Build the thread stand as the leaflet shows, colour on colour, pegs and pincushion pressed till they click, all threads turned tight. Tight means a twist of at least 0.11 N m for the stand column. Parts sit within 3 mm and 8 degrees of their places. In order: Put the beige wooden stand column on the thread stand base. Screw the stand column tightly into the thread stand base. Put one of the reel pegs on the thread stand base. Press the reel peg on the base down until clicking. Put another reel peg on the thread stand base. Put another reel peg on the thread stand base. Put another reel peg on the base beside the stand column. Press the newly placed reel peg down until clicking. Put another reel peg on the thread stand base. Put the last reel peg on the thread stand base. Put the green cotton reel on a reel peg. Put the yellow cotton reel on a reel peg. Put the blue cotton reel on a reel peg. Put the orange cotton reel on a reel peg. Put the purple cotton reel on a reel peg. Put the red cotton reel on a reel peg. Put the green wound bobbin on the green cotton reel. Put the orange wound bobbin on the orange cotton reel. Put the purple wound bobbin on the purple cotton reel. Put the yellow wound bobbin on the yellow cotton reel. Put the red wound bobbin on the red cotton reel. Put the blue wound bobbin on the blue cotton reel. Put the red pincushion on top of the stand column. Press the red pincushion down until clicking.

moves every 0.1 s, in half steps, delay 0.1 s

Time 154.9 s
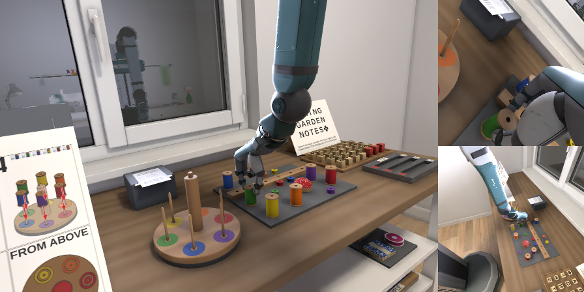C515 R513566396500600500439500580014t515527624i515566625m506544572e547428358

R494462500m500500497
R474442492500496500500m500500497
R451432485500490500500
R429434476500486498500m500500497
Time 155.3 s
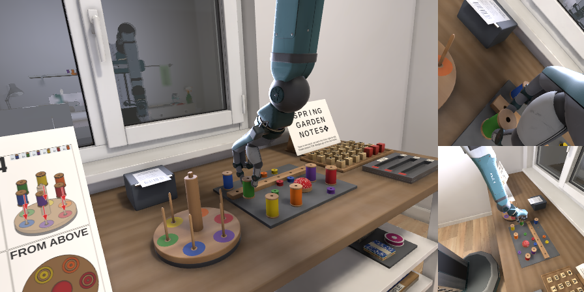C515 R511559396499600500438499579013t515527624i515566625m506544568e547422356

R418444469500484498500
R412450463500482500500m500500497
R410454456500482500500
R411458448498482500500m500501498
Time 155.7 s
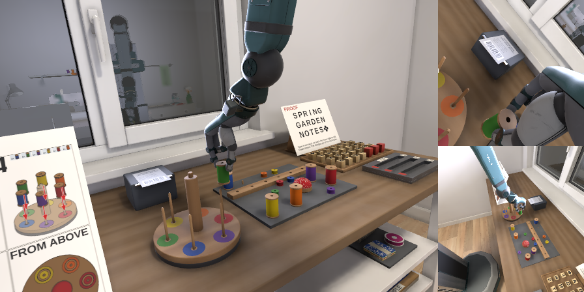C515 R495546390500600501430499571013t515527624i515566625m506544565e541412349

R413460443500482500500
R418464433500480500500
R424466425500480500500
R441476418500482500500
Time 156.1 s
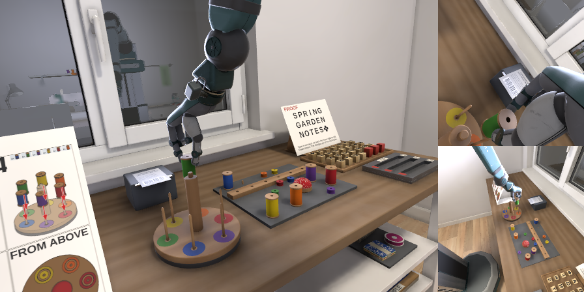C515 R477538378500600500420500561014t515527624i515566625m506545563e534407340

R455484417500484500500
R474498432500488500500
R489508453500492500500
R497508476
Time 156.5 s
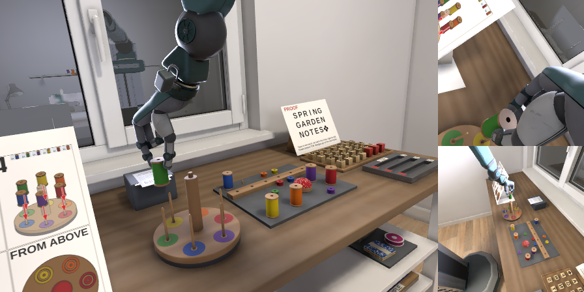C515 R468535363500600500414500551014t515527624i515566625m506545563e529404331

hold
hold
hold
R500518498
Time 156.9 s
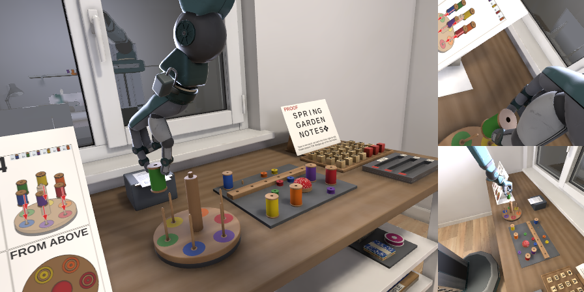C515 R468536360500600500413500549014t515527624i515566625m506545563e529404330

R502536498500500500500
R502544498t500510498i502490498
R500538500
R502530500
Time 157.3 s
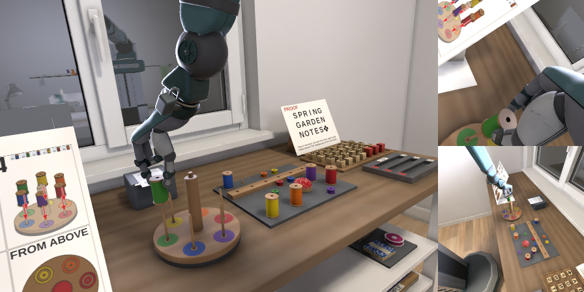C515 R468543360500600500413500549014t515527624i515567625m506545563e527409330

R502526500
R502530500
R500538500
R500552500
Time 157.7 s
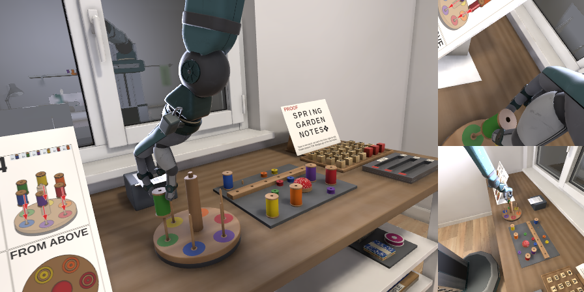C515 R468549360500600500413500549014t515527624i516567625m506545563e526415331

R500562500
R502558500
R502542500
R500520500
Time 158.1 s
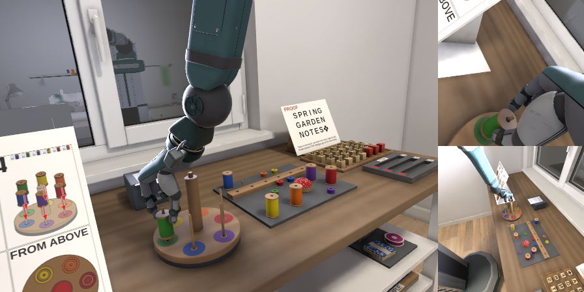C515 R468561360500600500413500549014t515527624i516567625m506545563e525426332

hold
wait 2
Rt500505499i500495499
Rt501500500i500500501
Rt500498500i500502500
